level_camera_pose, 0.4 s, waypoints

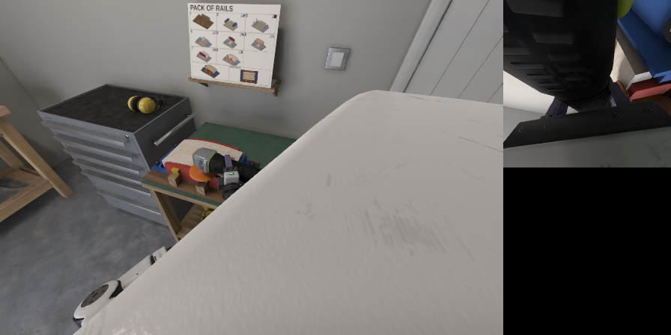R -94 500 571, -21 -4 98, -11 99 2, 61. Base. Head -52 42. Camera 666, 0 67 74, 100 0 0
R477625393479496598489599502061 B500500500 E500500

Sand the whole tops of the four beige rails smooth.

R481626391479495598487599502051
